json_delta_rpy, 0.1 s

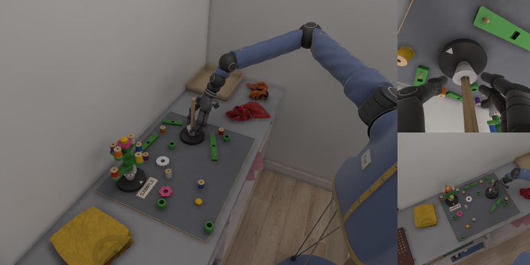R 783 -448 83, 38 34 -86, -49 86 12, 70, tips 0 -47 177, 15 46 178, -15 45 178. Base. Camera 595 651 987, 10 -75 -65, -98 -17 4

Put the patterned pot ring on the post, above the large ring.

{"arm": {"position": {"x": 0.1, "y": 0.4, "z": 5.8}}}
